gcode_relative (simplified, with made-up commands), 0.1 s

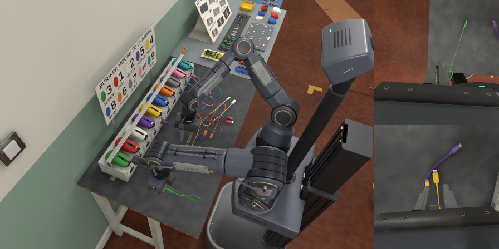R 450 0 76, -3 22 -97, 99 13 0, 26. L 395 339 247, 0 1 -100, 0 -100 -1, 3. Base. Camera 156 714 1187, 23 -57 -79, -92 -40 2

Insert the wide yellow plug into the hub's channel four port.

T1 G91 G1 X-0.3 Y0.3 Z-0.6 A0.0 B0.0 C0.4 S26.0
T2 G91 G1 X0.0 Y0.0 Z0.0 A0.0 B0.0 C0.0 S0.0
